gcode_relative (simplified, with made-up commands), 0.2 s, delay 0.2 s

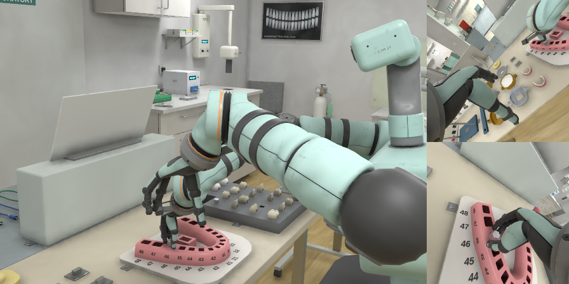R 549 113 58, -1 3 -100, 83 -56 -3, 25, tips 12 21 104, 20 57 105, 5 58 105. L 348 371 267, 0 0 -100, -100 0 0, 81, tips 13 10 103, 18 -89 104, 3 -90 105. Base. Camera -63 946 556, 50 -84 -23, -86 -52 2

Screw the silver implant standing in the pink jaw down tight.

T1 G91 G1 X0.0 Y0.0 Z0.0 A0.0 B0.0 C0.0 S25.6
T1 M100 (middle) -0.3 0.5 1.0
